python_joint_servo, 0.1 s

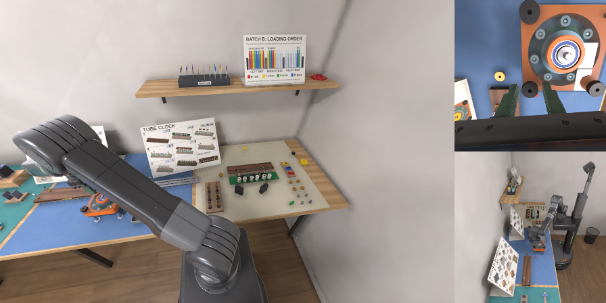R joints -62 59 53 0 68 147, 432 552 111, 1 0 -100, -100 -8 -1, 39. Torso joints 495. Base. Head -9 41. Camera -86 -9 723, 74 -11 -66, -15 -99 0
arm.servo_j([-1.076, 1.033, 0.921, -0.003, 1.181, 2.566])
arm.gripper.move(0.039)
torso.move(0.495)
base.move(0.000, 0.000, 0.000)
head.move(-0.149, 0.722)

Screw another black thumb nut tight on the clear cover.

arm.servo_j([-1.075, 1.035, 0.918, -0.002, 1.184, 2.382])
